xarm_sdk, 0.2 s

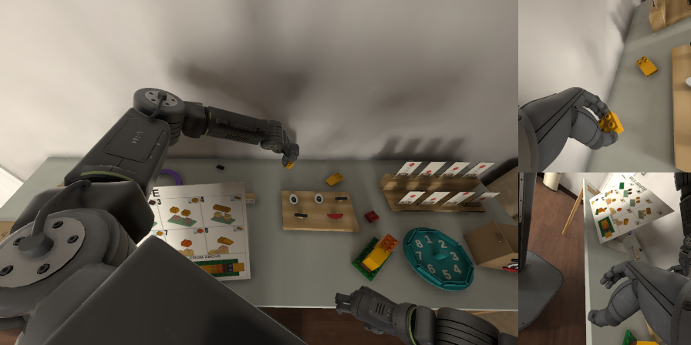R 264 -121 846, -1 0 -100, 7 100 0, 47, tips 13 9 104, 20 68 105, 5 69 105, -9 34 55, -18 32 50. L 615 209 848, -1 1 -100, -97 23 1, 26, tips 13 -20 104, 19 -58 105, 6 -59 105, -9 -36 47, -18 -35 42. Base. Head 31 50. Camera 120 39 1406, 55 33 -77, 52 -86 0
right.set_servo_cartesian([263.9, -121.4, 846.3, 179.8, -0.4, 175.7])
right.set_gripper_position(491)
right.move_thumb(12.6, 9.4, 104.2)
right.move_index(19.9, 68.3, 105.4)
right.move_middle(5.5, 68.9, 105.0)
right.move_ring(-8.5, 34.2, 55.3)
right.move_little(-18.2, 32.3, 49.6)
left.set_servo_cartesian([614.8, 209.2, 847.9, 179.3, 0.2, -103.2])
left.set_gripper_position(276)
left.move_thumb(12.6, -19.5, 104.3)
left.move_index(19.4, -58.0, 105.1)
left.move_middle(5.5, -58.5, 104.5)
left.move_ring(-8.6, -35.8, 46.9)
left.move_little(-18.2, -34.8, 42.5)
base.move(0.0, 0.0, 0.0)
head.move(31.0, 50.3)

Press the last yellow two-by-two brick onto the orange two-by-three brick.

right.set_servo_cartesian([263.9, -121.2, 846.4, 179.8, -0.4, 175.7])
right.move_thumb(13.0, 8.6, 104.3)
right.move_index(19.8, 68.0, 105.5)
right.move_middle(5.4, 69.0, 105.0)
right.move_ring(-8.5, 34.2, 55.4)
right.move_little(-17.9, 32.3, 49.6)
left.set_servo_cartesian([623.0, 164.5, 854.7, 179.6, 0.3, -115.2])
left.set_gripper_position(119)
left.move_thumb(14.4, -41.4, 97.3)
left.move_index(18.4, -45.4, 101.7)
left.move_middle(4.8, -48.1, 100.7)
left.move_ring(-8.9, -35.2, 47.5)
left.move_little(-17.7, -34.3, 42.9)
